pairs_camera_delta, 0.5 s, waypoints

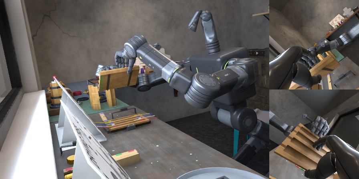R -87 -39 1215, 36 71 -60, 14 -68 -72, 67, tips 15 7 125, 23 89 125, 6 89 125, -10 43 56, -22 42 51. L -34 -100 1147, -12 73 67, 29 67 -68, 34, tips 15 -23 124, 21 -72 125, 4 -71 125, -12 -72 122, -28 -74 109. Base. Camera 390, -12 -98 -18

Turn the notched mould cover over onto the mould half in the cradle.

R: position x=+0 y=-1 z=+0 rotation rx=-0.1 ry=+0.0 rz=+0.0 grip=-15 thumb thumb_x=+4 thumb_y=+48 thumb_z=-13 index index_x=-2 index_y=-27 index_z=-3 middle middle_x=+0 middle_y=-25 middle_z=-5 ring ring_x=+0 ring_y=+0 ring_z=+0 little little_x=+0 little_y=+0 little_z=+0 | L: position x=-2 y=+9 z=+9 grip=-3 thumb thumb_x=+0 thumb_y=-3 thumb_z=+0 index index_x=+0 index_y=+3 index_z=+0 middle middle_x=+0 middle_y=+2 middle_z=+0 ring ring_x=+0 ring_y=+3 ring_z=+0 little little_x=+0 little_y=+2 little_z=+0 | base forward=+0 left=+0 turn_left=+0.0
